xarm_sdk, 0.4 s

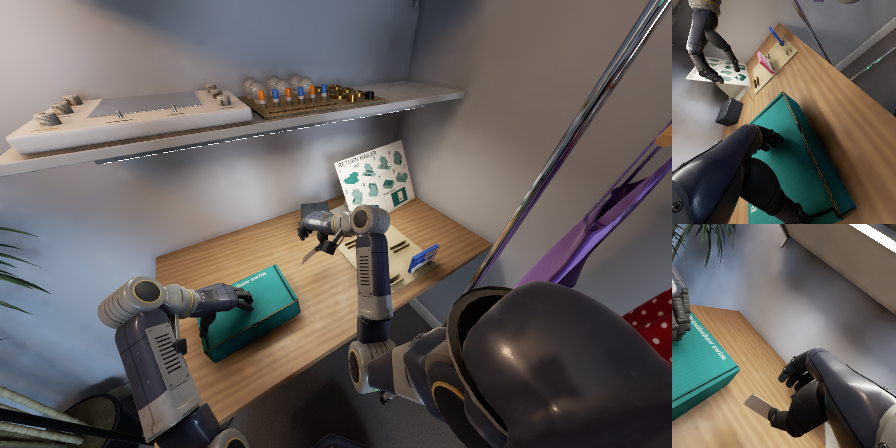R 555 -229 182, 31 13 -94, 87 37 34, 38, tips 15 19 124, 21 73 125, 4 73 125, -13 73 121, -28 75 109. L 498 46 89, 14 8 -99, -16 99 5, 96, tips 15 12 123, 21 -106 124, 4 -107 125, -13 -107 122, -28 -104 103. Base. Camera 105 -45 651, 66 -40 -64, -52 -86 0
right.set_servo_cartesian([555.1, -228.7, 181.9, 160.0, 0.0, 112.9])
right.set_gripper_position(340)
right.move_thumb(15.1, 19.3, 124.4)
right.move_index(20.9, 72.6, 125.2)
right.move_middle(3.8, 72.8, 125.2)
right.move_ring(-12.5, 72.9, 121.4)
right.move_little(-27.5, 75.2, 108.7)
left.set_servo_cartesian([497.5, 46.2, 88.7, 176.8, 8.8, -171.5])
left.set_gripper_position(850)
left.move_thumb(15.0, 12.5, 122.9)
left.move_index(21.4, -105.8, 124.1)
left.move_middle(3.7, -106.7, 124.8)
left.move_ring(-12.9, -106.9, 121.6)
left.move_little(-27.9, -103.6, 102.7)
base.move(0.0, 0.0, 0.0)

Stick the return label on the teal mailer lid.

right.set_servo_cartesian([555.6, -228.5, 181.6, 160.0, 0.0, 112.9])
right.set_gripper_position(347)
right.move_thumb(15.0, 19.0, 124.4)
right.move_index(21.0, 71.9, 125.5)
right.move_middle(4.1, 72.3, 125.4)
right.move_ring(-12.4, 72.1, 122.0)
left.set_servo_cartesian([497.8, 47.9, 83.5, 175.5, 8.4, -171.6])
left.set_gripper_position(847)
left.move_thumb(15.0, 12.6, 123.3)
left.move_index(21.6, -105.8, 124.2)
left.move_middle(4.7, -104.7, 126.8)
left.move_little(-28.2, -104.8, 101.7)
